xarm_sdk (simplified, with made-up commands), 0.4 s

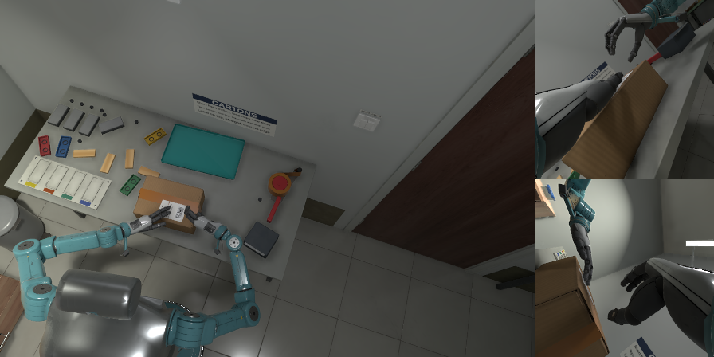R 540 -121 162, 63 63 -46, -10 65 76, 52, tips 15 14 124, 22 81 125, 4 80 125. L 486 43 61, 34 -33 -88, -63 61 -47, 19, tips 56 -104 74, 20 -132 107, -1 -142 112. Base. Camera 40 -394 1758, 41 0 -91, 17 -98 8
right.set_servo_cartesian([539.9, -120.6, 161.8, 121.1, 27.9, 150.8])
right.set_gripper_position(457)
right.move_thumb(14.8, 13.7, 124.5)
right.move_index(21.6, 80.7, 125.1)
right.move_middle(3.9, 80.0, 125.3)
left.set_servo_cartesian([485.8, 42.5, 60.7, -151.8, -0.1, -134.2])
left.set_gripper_position(166)
left.move_thumb(55.7, -103.6, 74.3)
left.move_index(20.4, -132.3, 107.3)
left.move_middle(-0.6, -142.3, 112.4)
base.move(0.0, 0.0, 0.0)

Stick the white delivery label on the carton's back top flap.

right.set_servo_cartesian([538.5, -139.3, 189.1, 121.1, 27.8, 150.8])
right.set_gripper_position(531)
right.move_thumb(14.8, 9.3, 124.4)
right.move_index(21.6, 84.1, 125.0)
right.move_middle(3.9, 84.2, 125.2)
left.set_servo_cartesian([484.1, 38.2, 42.9, -153.0, -0.1, -134.2])
left.set_gripper_position(188)
left.move_index(24.4, -132.8, 107.0)
left.move_middle(0.0, -147.0, 108.5)
base.move(0.0, -0.2, 0.0)
